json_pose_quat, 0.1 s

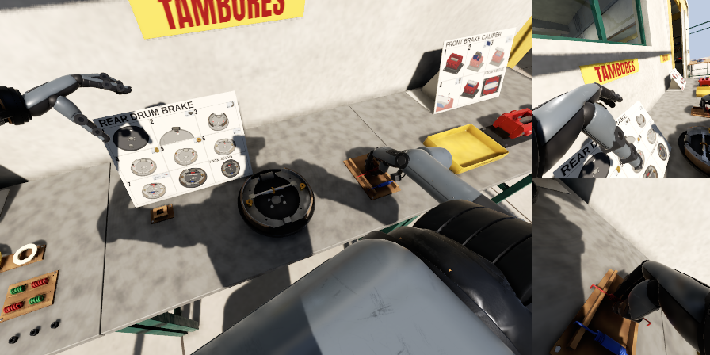R 346 -629 40, 10 -3 -99, 98 -16 11, 6, tips 16 34 124, 24 57 126, 6 58 124, -13 40 63. L 639 36 368, -12 -62 -78, -60 67 -44, 96, tips 17 13 122, 29 -106 123, 6 -107 125, -18 -107 121. Camera 113 -39 684, 51 -31 -81, -52 -85 0
{"right": {"position": [0.346, -0.629, 0.040], "rotation": [0.044, 0.760, 0.648, 0.032], "gripper": 0.006, "thumb": [0.016, 0.034, 0.124], "index": [0.024, 0.057, 0.126], "middle": [0.006, 0.058, 0.124], "ring": [-0.013, 0.040, 0.063]}, "left": {"position": [0.639, 0.036, 0.368], "rotation": [0.161, 0.281, -0.900, 0.293], "gripper": 0.096, "thumb": [0.017, 0.013, 0.122], "index": [0.029, -0.106, 0.123], "middle": [0.006, -0.107, 0.125], "ring": [-0.018, -0.107, 0.121]}}

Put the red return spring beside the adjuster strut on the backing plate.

{"right": {"position": [0.346, -0.628, 0.078], "rotation": [0.044, 0.760, 0.648, 0.031], "gripper": 0.000, "thumb": [0.019, 0.050, 0.118], "index": [0.023, 0.046, 0.122], "middle": [0.006, 0.051, 0.121], "ring": [-0.013, 0.040, 0.061]}, "left": {"position": [0.639, 0.036, 0.369], "index": [0.029, -0.106, 0.124]}}
